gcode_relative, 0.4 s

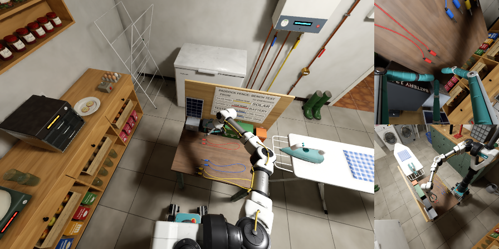R 697 -123 922, -1 44 -90, -1 90 44, 25, tips 0 -13 167, 19 11 199, -19 11 199. Base. Camera 50 -4 2001, 56 3 -83, 6 -100 0

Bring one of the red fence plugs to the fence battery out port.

G91 G1 X0.5 Y0.0 Z-17.0 A0.0 B0.0 C0.0 S25.4
